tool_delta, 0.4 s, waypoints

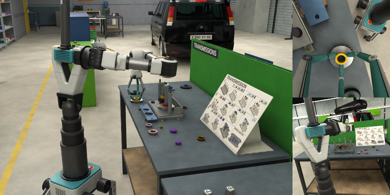R -68 639 1900, 0 100 0, -79 0 61, 36, tips 0 -24 199, 21 12 199, -21 12 199. Base. Camera 665, 0 32 95, 100 0 0

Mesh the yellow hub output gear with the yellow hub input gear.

R501499494500500500480t500523492i470483489m529483488 B500500500
